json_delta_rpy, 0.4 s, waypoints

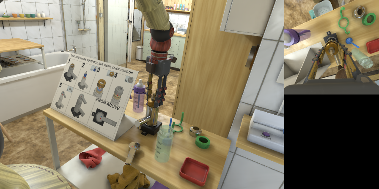R 583 265 153, 0 0 -100, 11 -99 0, 46. Camera 141 -274 503, 52 74 -43, 84 -54 8

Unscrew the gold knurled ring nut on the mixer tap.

{"arm": {"position": {"x": -1.4, "y": 1.2, "z": 0.2}, "rotation": {"roll": -0.1, "pitch": 0.1, "yaw": 3.7}, "grip": 0.44}}
